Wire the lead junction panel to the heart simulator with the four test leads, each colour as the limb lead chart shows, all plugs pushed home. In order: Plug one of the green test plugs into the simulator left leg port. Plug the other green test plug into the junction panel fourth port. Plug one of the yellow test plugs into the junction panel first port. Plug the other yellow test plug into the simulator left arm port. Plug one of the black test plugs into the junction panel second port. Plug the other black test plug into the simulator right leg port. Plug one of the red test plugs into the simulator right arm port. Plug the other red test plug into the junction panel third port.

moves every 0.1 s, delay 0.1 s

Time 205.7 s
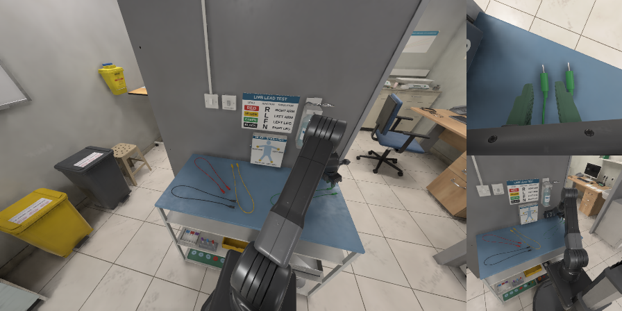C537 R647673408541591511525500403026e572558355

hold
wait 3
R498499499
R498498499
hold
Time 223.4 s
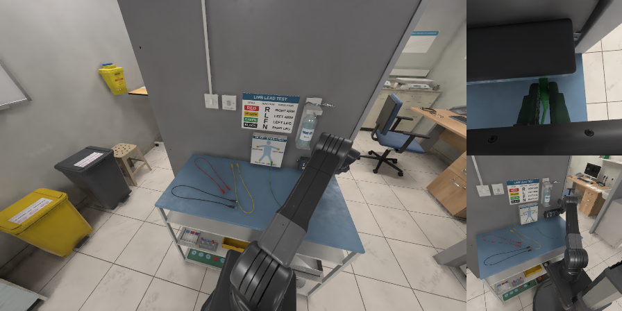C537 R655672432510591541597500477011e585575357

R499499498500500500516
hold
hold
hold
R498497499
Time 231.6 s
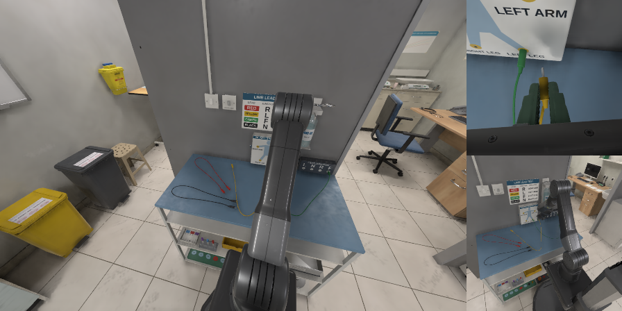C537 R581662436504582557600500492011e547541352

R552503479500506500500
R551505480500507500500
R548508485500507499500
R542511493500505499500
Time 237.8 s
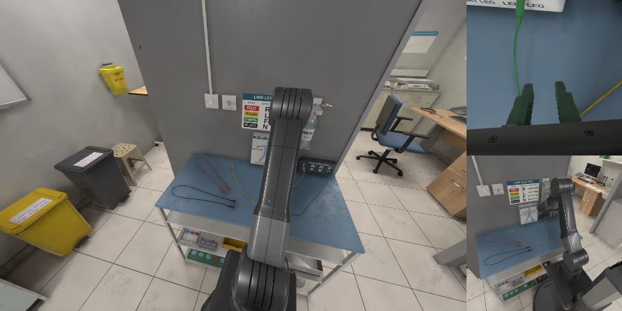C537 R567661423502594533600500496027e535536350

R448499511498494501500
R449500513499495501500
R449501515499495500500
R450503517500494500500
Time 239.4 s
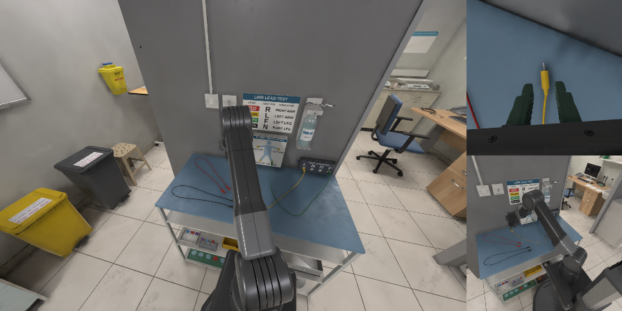C537 R501672458490591541597500524027e504555367

hold
hold
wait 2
R502499499
R503499499
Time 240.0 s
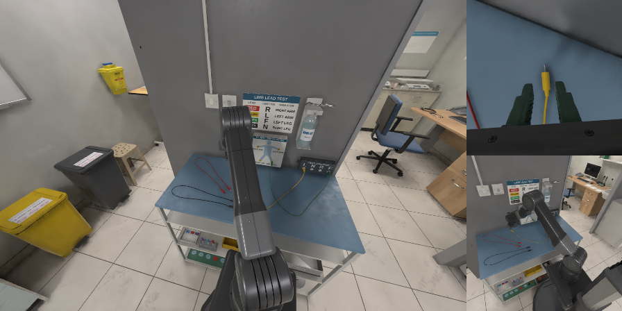C537 R501672458490591541597500524027e504555367

hold
hold
hold
R500503501
R499509503
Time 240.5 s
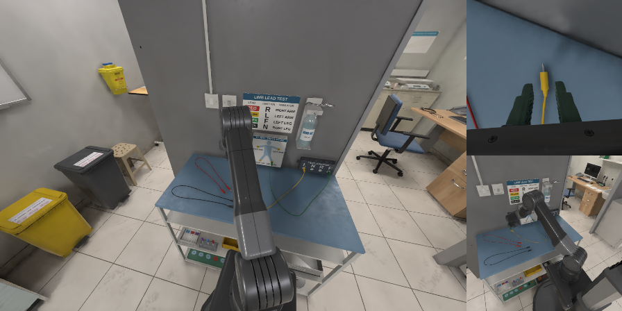C537 R502673459490591541597500524027e504555368

R499517504
R499522504501500500500
R500519502
R500512500
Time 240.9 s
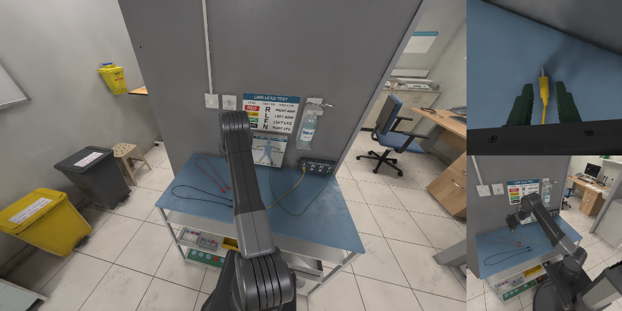C537 R501681461490591541597500524027e503562372

R501505499
hold
hold
R501499499500500500473
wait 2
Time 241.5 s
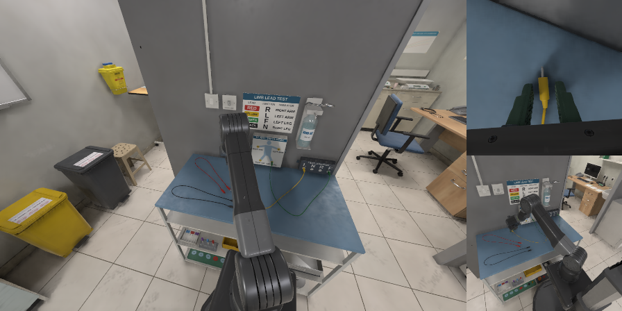C537 R501683461490591541597500524027e503563372

R500499499
hold
hold
R500498499
R501494499
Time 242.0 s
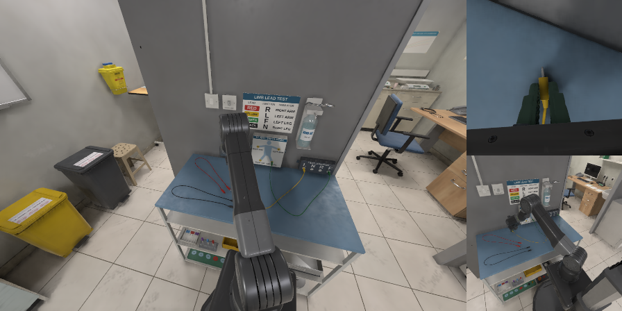C537 R501683461490591541597500524011e503563372

R501486499
R505475497500501500500
R510466495500502500500
R522463490500505500500
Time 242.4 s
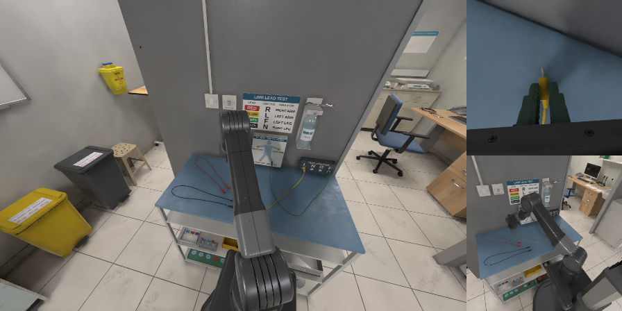C537 R502675460490591541597500523011e505556368

R534465485500507500500
R542468483500508500500
R545472482500509500500
R546475481500509500500
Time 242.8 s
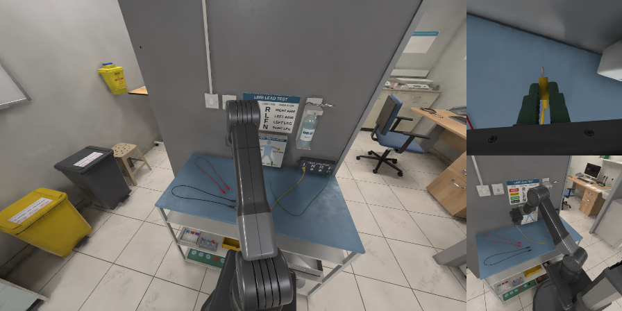C537 R517661454495590542599500513011e513544360

R547477480500509500500
R547477479499510500500
R547477479499510500500
R547477480500509500500
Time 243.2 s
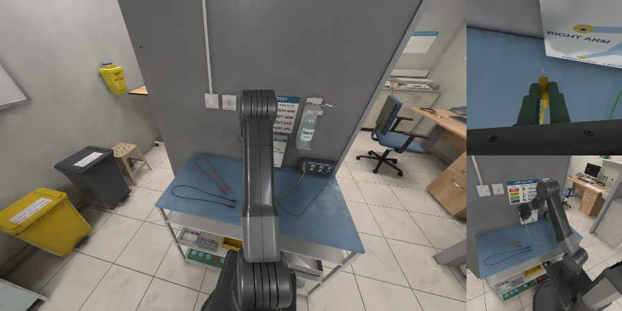C537 R538651446500591542600500498011e522536352

R547478480500509499500
R546478481500509499500
R544478482500509500500
R538483488500507500500
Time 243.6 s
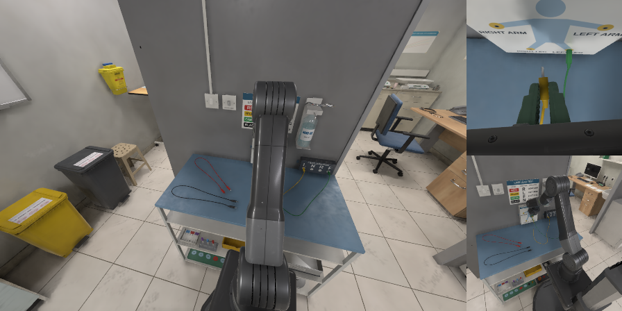C537 R558641438506591542599500485011e530531344

R531490497500506500500
R523500510
R516508519500502499500
R509510518
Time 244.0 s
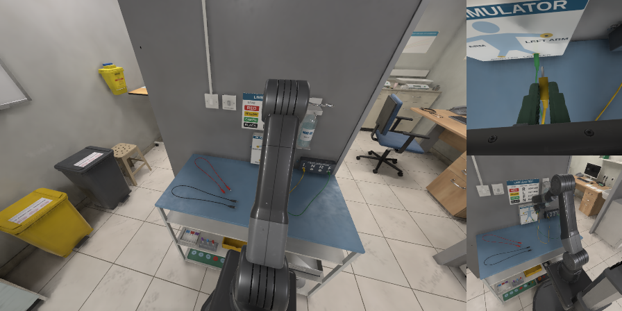C537 R571639440509591541598500478011e534534347

R504506512
R501502505
hold
hold
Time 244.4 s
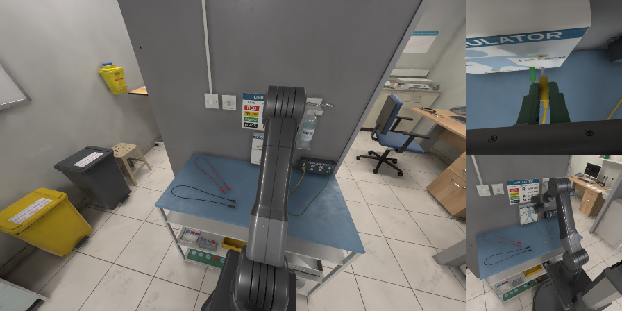C537 R572642444510591541597500477011e535536350

hold
R500499499
hold
hold
R499499499
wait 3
R501500503
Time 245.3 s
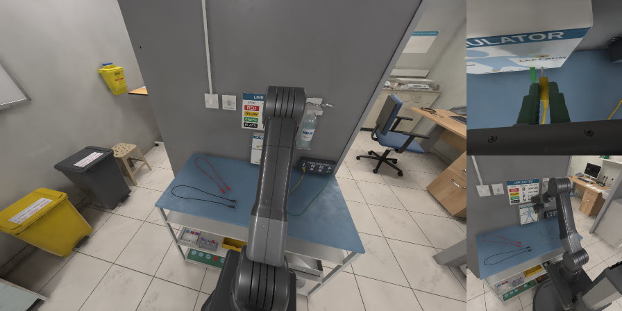C537 R572641444510591541597500477011e535536350

R502500507
R502500508
R502500508
R502500507
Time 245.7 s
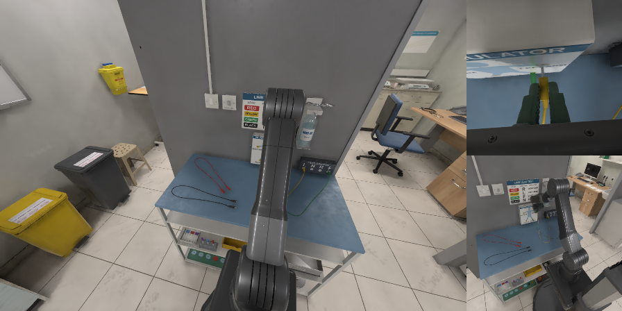C537 R573642448510591541597500477011e536538352

R502499506
R501499507
R502499508
R502499508
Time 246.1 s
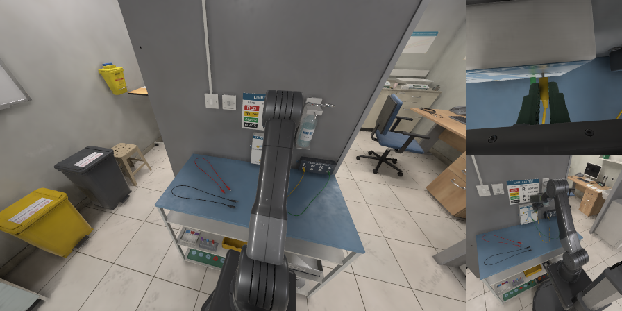C537 R574642450510591540597500477011e536540355

R502499509
hold
hold
R500499502
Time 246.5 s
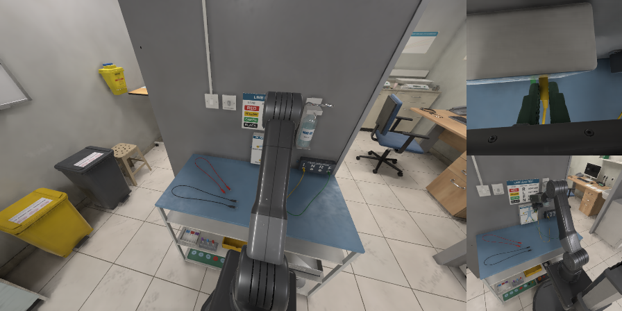C537 R574642451510591540597500477011e536541356

R499499499
hold
hold
R499499499501500500516
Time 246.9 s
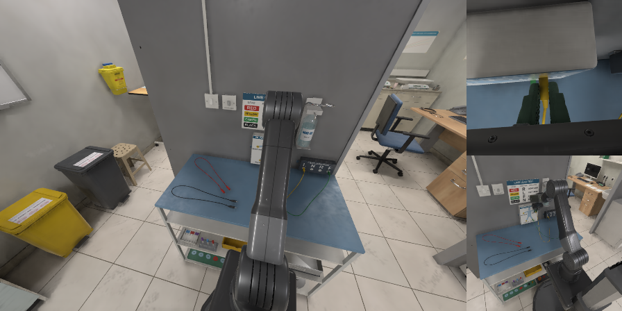C537 R574642451510591541597500477011e536540354

hold
hold
hold
R500498498
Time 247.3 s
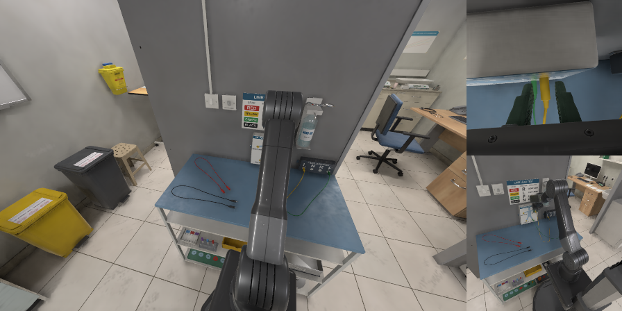C537 R574642451510590542597500477027e536540354

R500494496
R498489493
R494484486499503501500
R489483479497506501500
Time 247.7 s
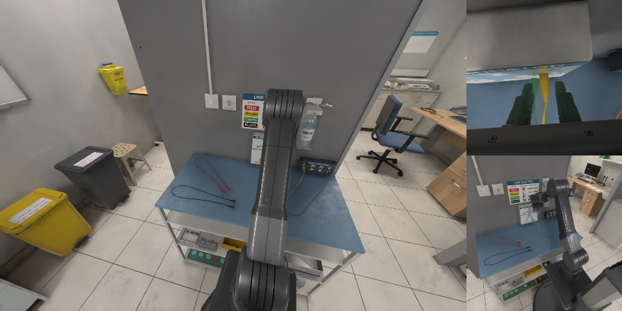C537 R573638448510591541597500475027e535537350

R481492470495512501500
R473504464493517502500
R467512462494521503500
R465515461495523503500
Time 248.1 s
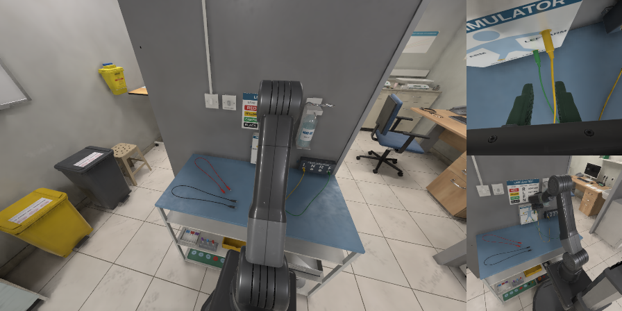C537 R562638433516594530588500453027e528530344

R464517461496523502500
R463517463498522501500
R461518465500522501500
R461518466501523500500
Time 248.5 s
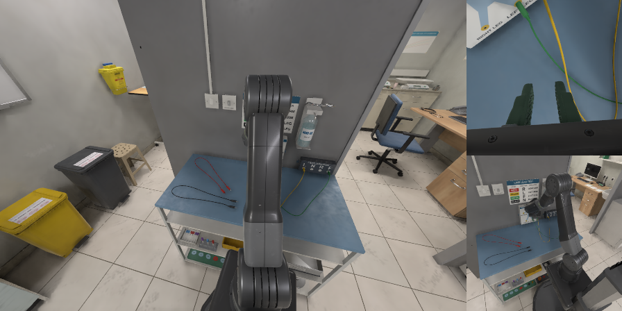C537 R546646417523595521567500426027e519527339

R461518467501523499500
R461518467501523499500
R461519467501523498500
R461519467501522497500
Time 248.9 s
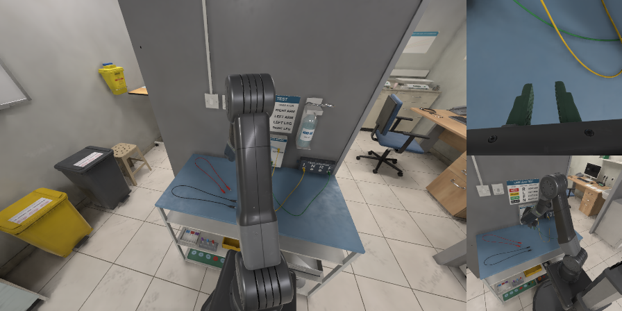C537 R528654403531594513538500408027e508528339

R462519467501522495500
R462519467502523494500
R463521467501523492500
R465521468500522490500
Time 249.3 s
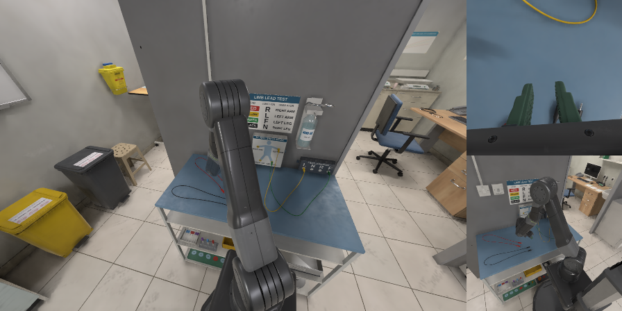C537 R512663389543590502505500400027e493532341

R468520471500520490500
R474517475499517490500
R483512482498512493500
R490507489499507496500
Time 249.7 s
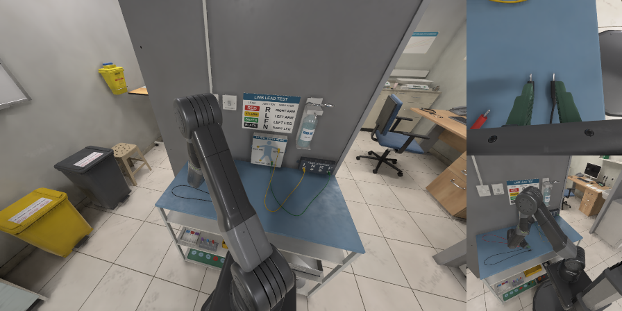C537 R500671378555583489480500402027e479541344

R496502495
R499500498
hold
R501500499500500500500
hold
R502504499
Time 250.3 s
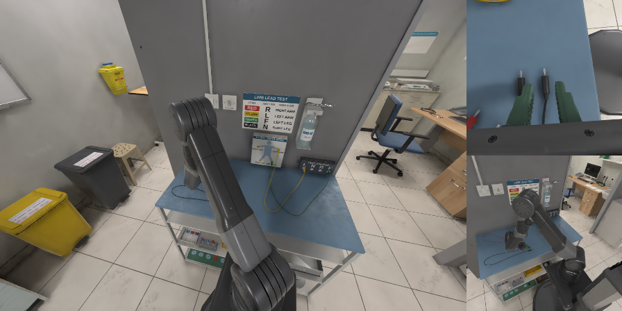C537 R499672377556582487478500403027e477542344

R504509498
R506517497500501500500
R507522497
R505520498
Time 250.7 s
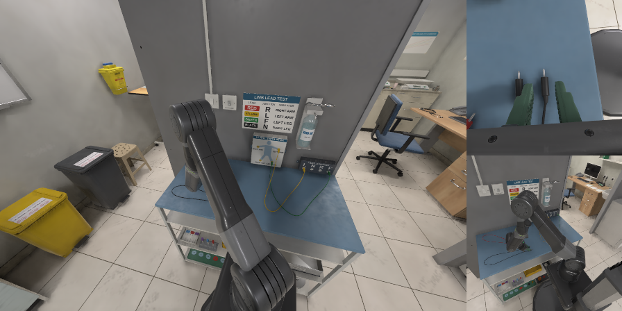C537 R501677376556582487477500403027e475547348

R502513499
R501506499
hold
hold
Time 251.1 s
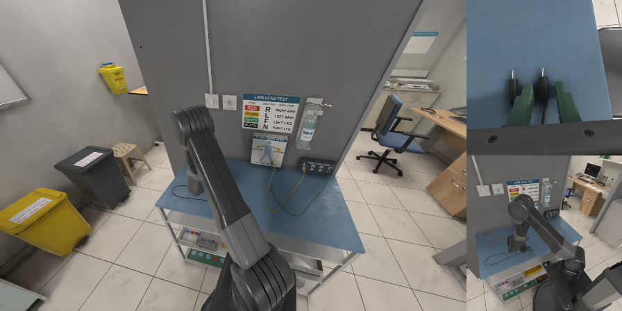C537 R502683376556582487477500403027e474549350

R500499499500500500473
hold
hold
hold
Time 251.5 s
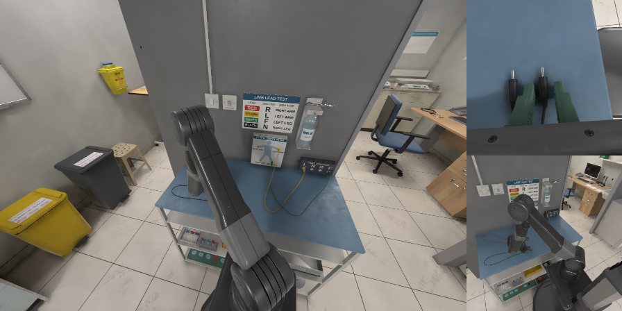C537 R501683376556582487477500403011e474549350

hold
hold
R501499499
R501494499
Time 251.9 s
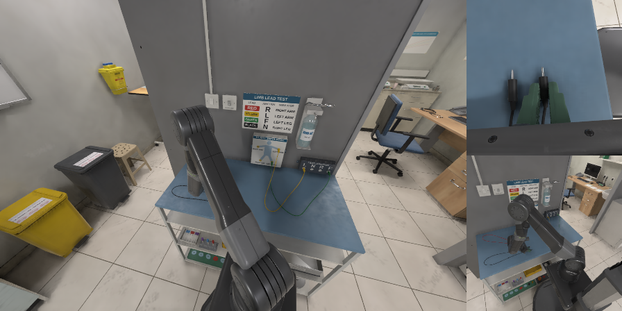C537 R501682376556582487477500403011e474549350

R501487499
R502477499500499501500
R505467500500498502500
R511459500501495505500
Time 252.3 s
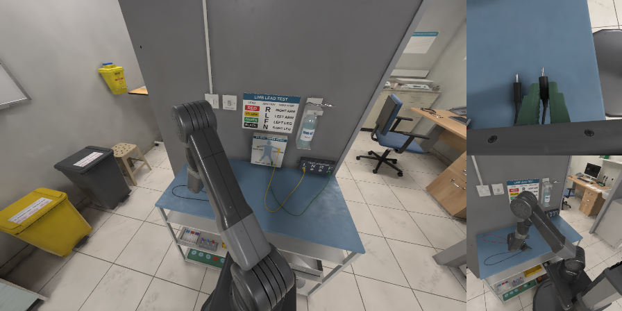C537 R502673376555583488478500402011e479542345

R517456500502492509500
R522455500502490511500
R524455501501489511500
R525456500501489511500
